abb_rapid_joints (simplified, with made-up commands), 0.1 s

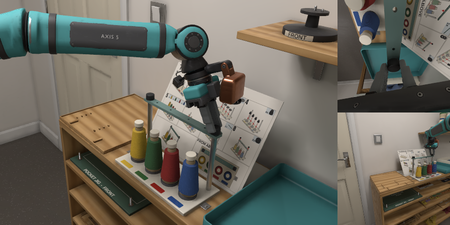R joints 46 5 90 -19 68 52, 507 -562 221, -2 -43 -90, 100 -6 0, 26. Camera -221 -841 648, 77 44 -46, 52 -86 4
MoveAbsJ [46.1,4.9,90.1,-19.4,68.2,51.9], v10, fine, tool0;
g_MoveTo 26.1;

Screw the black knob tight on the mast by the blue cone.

MoveAbsJ [43.9,9.5,84.4,-25.4,81.9,81.9], v300, fine, tool0;
g_MoveTo 15.8;
